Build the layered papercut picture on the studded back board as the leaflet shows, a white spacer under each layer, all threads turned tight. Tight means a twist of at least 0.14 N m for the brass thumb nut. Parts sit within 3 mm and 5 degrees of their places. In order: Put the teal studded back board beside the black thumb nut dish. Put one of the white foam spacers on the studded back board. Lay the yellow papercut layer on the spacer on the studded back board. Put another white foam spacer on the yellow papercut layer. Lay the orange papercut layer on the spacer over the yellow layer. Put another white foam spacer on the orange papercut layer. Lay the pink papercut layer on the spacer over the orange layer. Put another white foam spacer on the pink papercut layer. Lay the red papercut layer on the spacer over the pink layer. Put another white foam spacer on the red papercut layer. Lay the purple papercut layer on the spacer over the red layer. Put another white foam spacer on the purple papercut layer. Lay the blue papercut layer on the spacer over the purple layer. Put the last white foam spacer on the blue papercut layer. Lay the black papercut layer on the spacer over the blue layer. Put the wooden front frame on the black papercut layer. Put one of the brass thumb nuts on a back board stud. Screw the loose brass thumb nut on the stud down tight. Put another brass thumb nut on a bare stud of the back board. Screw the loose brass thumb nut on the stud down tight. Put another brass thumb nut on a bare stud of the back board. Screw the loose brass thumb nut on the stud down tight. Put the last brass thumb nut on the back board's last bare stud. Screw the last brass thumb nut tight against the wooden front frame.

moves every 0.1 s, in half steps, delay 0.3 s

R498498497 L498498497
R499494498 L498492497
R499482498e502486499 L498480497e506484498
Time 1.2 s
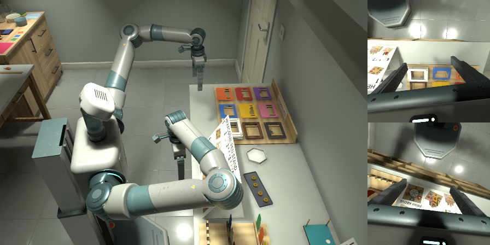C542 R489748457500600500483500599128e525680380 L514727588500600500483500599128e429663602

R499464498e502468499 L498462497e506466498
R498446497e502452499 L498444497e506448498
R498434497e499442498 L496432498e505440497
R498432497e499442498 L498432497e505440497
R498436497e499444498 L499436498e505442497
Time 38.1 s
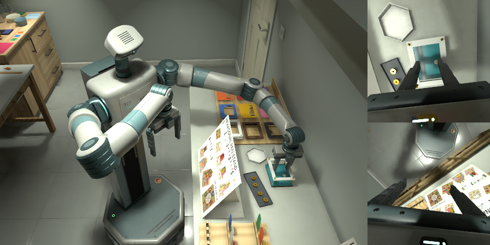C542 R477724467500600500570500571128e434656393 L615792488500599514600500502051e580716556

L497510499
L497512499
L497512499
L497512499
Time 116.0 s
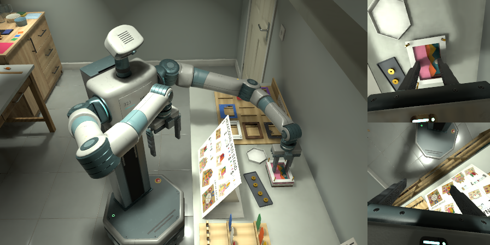C542 R477724467500600500570500571128e434656393 L615796488500600500600500502051e579724566

hold
L497496499500500500490
L497496499500500500490
L497496499500500500490
hold
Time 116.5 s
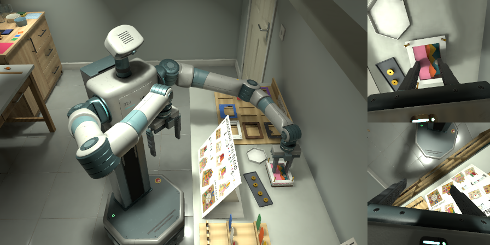C542 R477724467500600500570500571128e434656393 L615797488500600500600500502051e579724565

L497494499e503490491
L498478501e504484495
L498454504502500499540
L495426515500500500540
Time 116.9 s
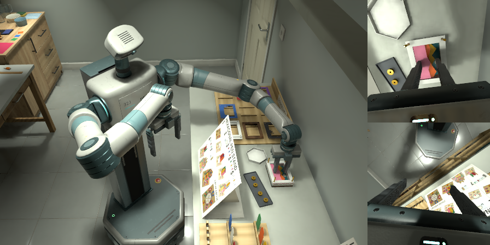C542 R477724467500600500570500571128e434656393 L615796488500600500600500502041e579724565

L493408533500500500540
L490424569500500500532
L485458605
L484490632
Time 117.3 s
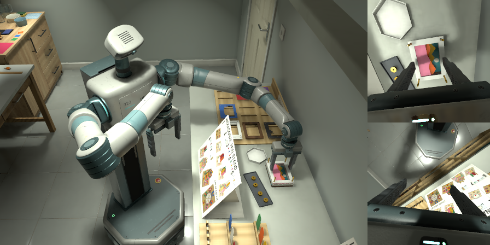C542 R477724466500600500570500571128e434656393 L615789489500600500600500502096e580720566

L482504644
L480506645
L479506643
L479506643
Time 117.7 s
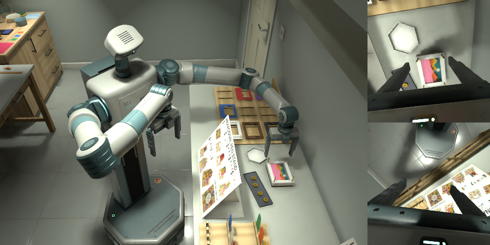C542 R477724467500600500570500571128e434656393 L613782509501600500600499502113e579716587

L479506643
L482506644
L482506644
L482506644
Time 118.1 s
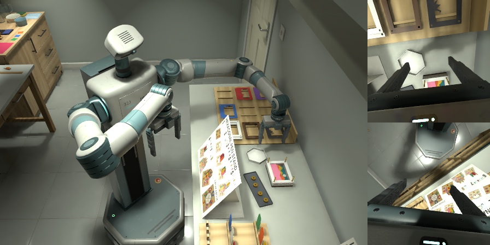C542 R477724467500600500570500571128e434656393 L611784530501600500600499502113e575714604

L482506644501502502500
L482504644
L482504644
L482504644500500500500
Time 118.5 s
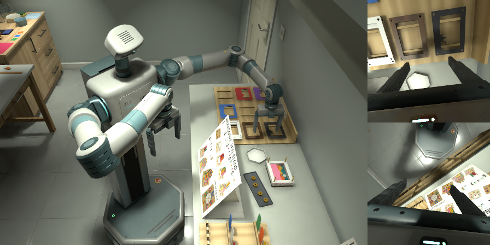C542 R477724467500600500570500571128e434656393 L608785557500600500600500502113e563705628

L480506645e434444574
L480506645
L482506644
L482506644
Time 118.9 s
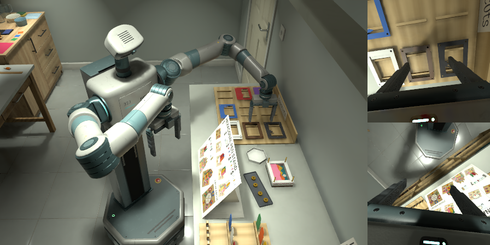C542 R477724467500600500570500571128e434656393 L606786578500600500600500501113e555697640

L480506645
L482504644
L482504644
L482506644500502500500
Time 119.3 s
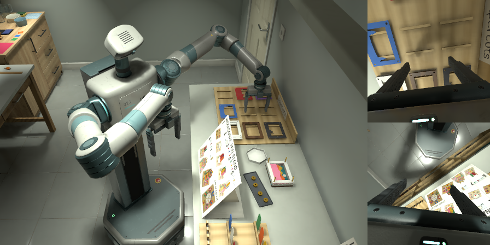C542 R477724467500600500570500571128e434656393 L602788605500600500600500501113e541685652

L482506644
L482506644e456484524
L482506644e462496522
L482510641
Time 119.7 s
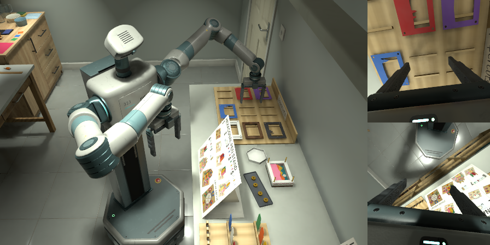C542 R477724467500600500570500571128e434656393 L600790629500600500600500500113e532679657

L482514636
L485524608
L489532574
L494528538
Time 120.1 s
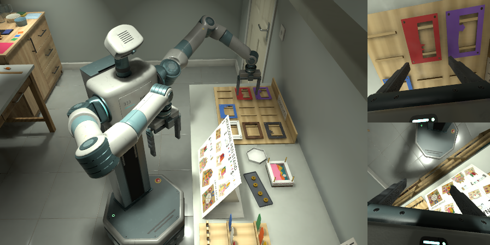C542 R477724467500600500570500571128e434656393 L598791649500600499600500500113e527678660

hold
hold
hold
L494506499
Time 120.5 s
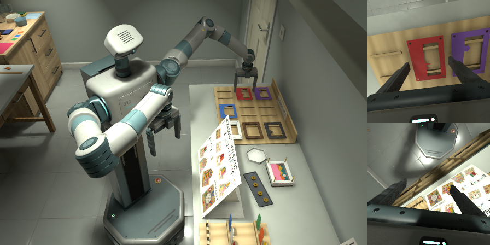C542 R477724467500600500570500571128e434656393 L596796662500600499600500500113e526681661

L493514497
L493522497
L495520496
L496514498
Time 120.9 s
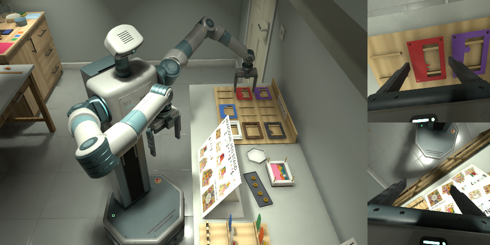C542 R476724467500600500570500571128e434656393 L596797662500600500600500500113e526681661

hold
hold
hold
L498496501502500499488
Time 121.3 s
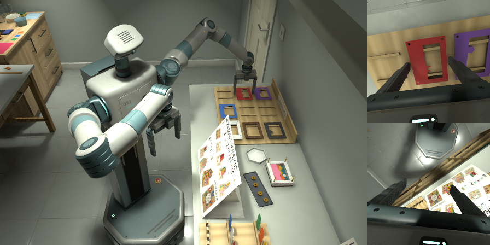C542 R477724467500600500570500571128e434656393 L596801661500600500600500500113e527682661

hold
hold
L497498499500500500500
L497490499500500500496
L497476499
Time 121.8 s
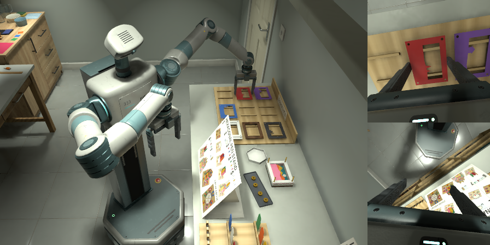C542 R477724467500600500570500571128e434656393 L596801661500600500600500500104e527682661

L497460499
L496454501
L497460499
hold
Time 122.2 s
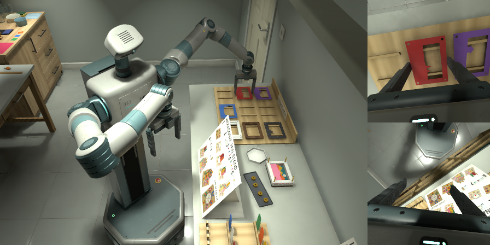C542 R477724467500600500570500571128e434656393 L596799661500600501600500500104e527681661

hold
L497496499
hold
hold
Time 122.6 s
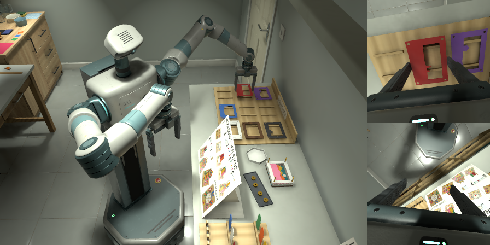C542 R476724467500600500570500571128e434656393 L596793661500600501600500500104e524679662

L499496477
L503494453
L508492414
L511490385
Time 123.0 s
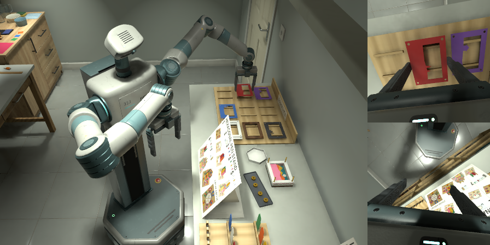C542 R477724467500600500570500571128e434656393 L596793661500600500600500500104e524678662

L512490365
L512488358
L514488357
L513488355
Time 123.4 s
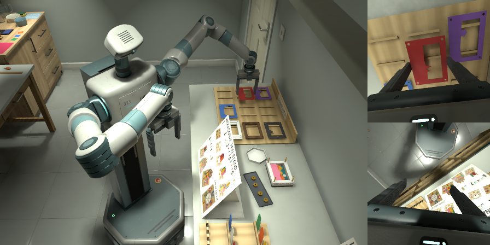C542 R477724467500600500570500571128e434656393 L598792644500600501600500500104e528678659

L513488355
L513488355
L514488354497498499500
L514488354
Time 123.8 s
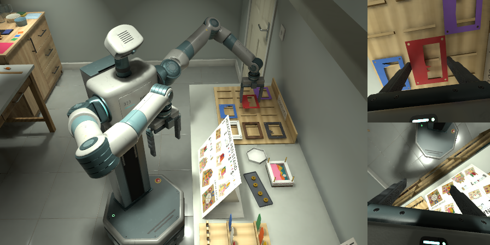C542 R477724467500600500570500571128e434656393 L600791623500600501600500500104e533679656

L514488354
L513488355
L513488355
L513488355
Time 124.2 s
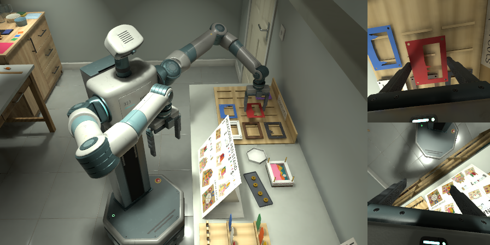C542 R477724467500600500570500571128e434656393 L603789596500600500600500501104e545688649

L513488355
L513488355
L513488355e570562402
L514488354e567558394
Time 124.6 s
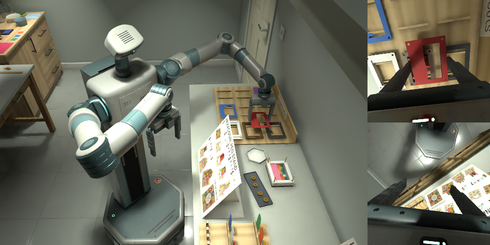C542 R477724467500600500570500571128e434656393 L606787572500600500600500501104e556698638

L513486355e564550386
L513486355e560546380
L513488355e555540373
L513490355
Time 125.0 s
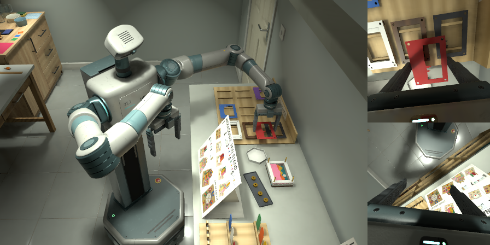C542 R477724467500600500570500571128e434656393 L608786548500600500600500501104e567708622

L513492355
L513490355
L513492355
L513492355
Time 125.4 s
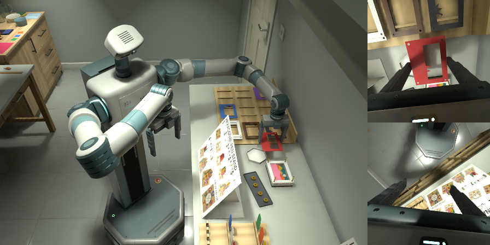C542 R477724466500600500570500571128e434656393 L611785524499600500600501501104e576714601

L512496358
L514500364
L509504386499498498500
L508506414
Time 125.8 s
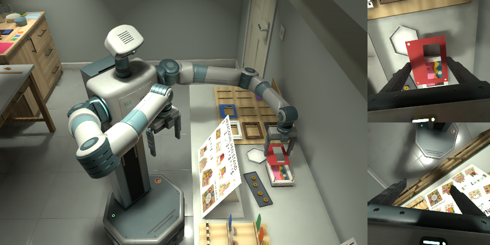C542 R477724466500600500570500571128e434656393 L613784503499600500600501501104e579717584

L503504450
hold
hold
hold
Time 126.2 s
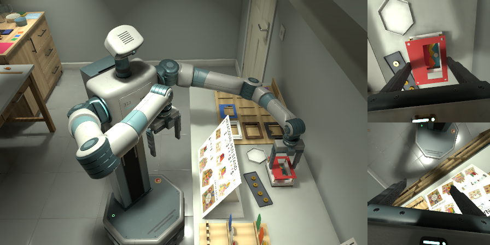C542 R477724466500600500570500571128e434656393 L615785484499600500600501502104e580719563

hold
hold
L497498502
L496498508
L496498512502500499500
